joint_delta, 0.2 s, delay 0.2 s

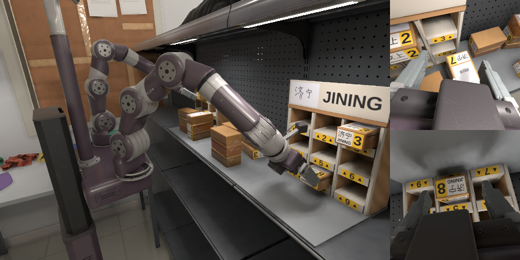R joints 60 24 22 87 -113 -35 -102, 428 -585 77, 69 -12 -72, 19 98 1, 91. L joints -2 1 6 116 -101 -24 78, 519 80 232, 71 -43 -56, -57 -82 -10, 91. Torso joints 795. Base. Camera -146 -903 423, 53 79 -31, 82 -57 -6

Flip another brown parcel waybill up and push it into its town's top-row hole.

R437415515562560412489500 L659650448326241128428500 B500500500
